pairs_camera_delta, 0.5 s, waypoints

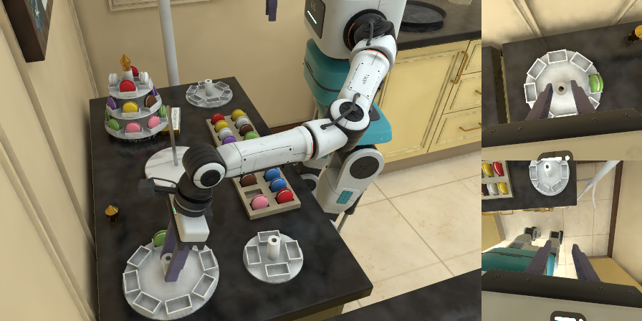R 101 -492 1303, 0 77 64, -10 -63 77, 50. L -146 214 793, -32 79 52, -31 -61 73, 44. Base. Camera 707, -1 -77 -64

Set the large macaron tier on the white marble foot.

R: position x=+0 y=+0 z=+0 | L: position x=+0 y=-5 z=-4 grip=-44 | base forward=+0 left=+0 turn_left=+0.0
